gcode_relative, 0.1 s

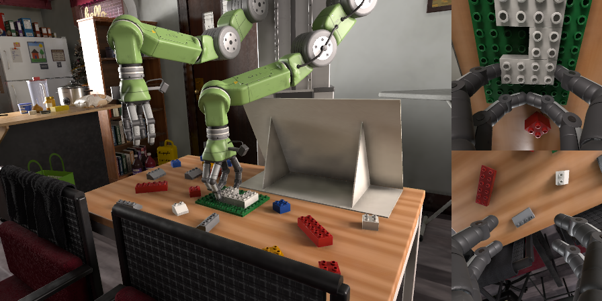R 362 -389 192, 0 0 -100, 76 65 0, 67, tips 19 -42 146, 18 41 147, -18 42 147, -18 -41 147. L 301 -192 26, 0 1 -100, 90 -44 -1, 57, tips 18 38 145, 18 -36 146, -18 -5 140, -18 5 140. Base. Camera 1111 11 358, -94 -22 -25, -21 98 -6

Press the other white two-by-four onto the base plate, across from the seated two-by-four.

T1 G91 G1 X0.5 Y0.8 Z-0.5 A0.0 B0.0 C0.0 S67.0
T2 G91 G1 X0.9 Y-1.1 Z2.3 A0.0 B0.0 C0.0 S58.2
T2 M100 (index) 0.0 -1.6 -0.8
